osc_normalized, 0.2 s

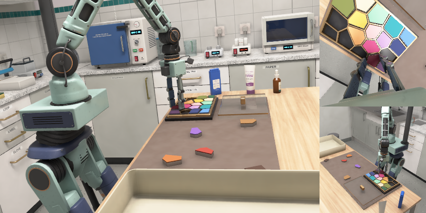R 358 268 62, 0 0 -100, 78 -62 0, 47. Base. Camera 683 -1064 447, -28 92 -27, 96 25 -12

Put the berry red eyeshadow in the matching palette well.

[-0.003, -0.001, -0.017, 0.000, 0.000, 0.000, 0.09, 0.000, 0.000, 0.000]
